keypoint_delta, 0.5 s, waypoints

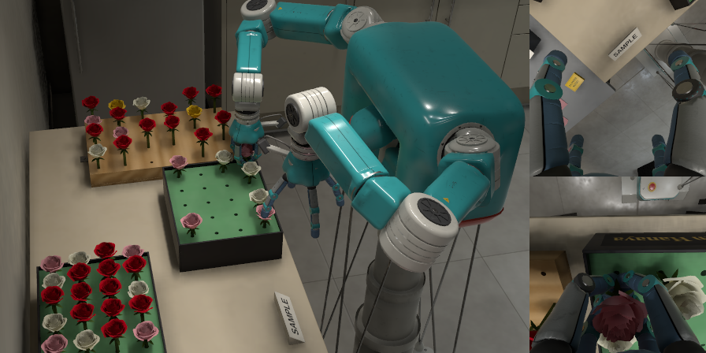R -10 1199 1626, -1 100 0, -54 -1 -84, 1, tips 0 -7 122, 6 0 122, 0 8 123, -9 0 123. L 101 954 1155, 0 100 0, -26 0 96, 126, tips 0 73 123, 73 0 123, 0 -73 123, -73 0 123. Base. Camera 1259, 2 61 79, 100 -3 0

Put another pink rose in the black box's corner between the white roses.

R501520501500500496504500503t500505498i493500496m498491495r510500495 L500500500
